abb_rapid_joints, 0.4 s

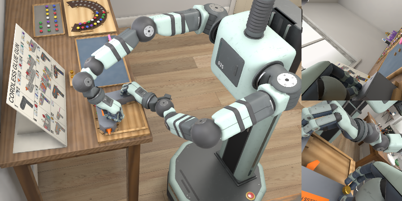R joints 101 3 24 41 -24 -90 -111, 545 -86 65, 1 -1 -100, -81 58 -1, 21, tips 13 22 105, 20 56 105, 5 56 105, -9 34 55. L joints 84 7 52 99 -38 28 -101, 445 -196 60, 35 -65 -68, -31 60 -73, 0, tips 12 -41 102, 19 -43 106, 3 -43 106, -11 -40 102. Torso joints 667. Base. Camera 834 740 1096, -32 -60 -73, -90 43 4
T_ROB_R: MoveAbsJ [101.5,2.6,24.0,40.7,-24.4,-89.7,-111.5], vmax, fine, tool0;
T_ROB_R: g_MoveTo 21.1;
T_ROB_R: Set_thumb [12.5,22.4,104.6];
T_ROB_R: Set_index [19.7,56.3,104.9];
T_ROB_R: Set_middle [5.0,55.9,105.0];
T_ROB_R: Set_ring [-8.7,33.6,55.0];
T_ROB_L: MoveAbsJ [83.6,7.5,51.7,99.1,-37.9,28.1,-101.0], vmax, fine, tool0;
T_ROB_L: g_MoveTo 0.0;
T_ROB_L: Set_thumb [11.9,-41.3,101.7];
T_ROB_L: Set_index [19.0,-43.0,105.6];
T_ROB_L: Set_middle [3.4,-43.3,106.0];
T_ROB_L: Set_ring [-11.0,-39.6,102.5];
Set_torso [667.0];
Set_base [0.0,0.0,0.0];

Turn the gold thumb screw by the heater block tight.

T_ROB_R: MoveAbsJ [101.6,2.9,24.1,40.9,-24.8,-89.8,-111.8], vmax, fine, tool0;
T_ROB_R: g_MoveTo 10.9;
T_ROB_R: Set_thumb [12.5,27.6,104.6];
T_ROB_R: Set_index [19.7,52.3,104.9];
T_ROB_R: Set_middle [5.0,50.9,105.0];
T_ROB_R: Set_ring [-8.8,33.9,54.5];
T_ROB_L: MoveAbsJ [83.0,7.2,51.4,98.1,-37.1,27.7,-100.4], vmax, fine, tool0;
T_ROB_L: g_MoveTo 0.4;
T_ROB_L: Set_thumb [13.2,-40.8,102.2];
T_ROB_L: Set_index [18.0,-36.5,103.5];
T_ROB_L: Set_middle [3.1,-38.4,104.0];
T_ROB_L: Set_ring [-10.3,-38.1,102.4];
Set_base [0.0,-0.1,0.0];
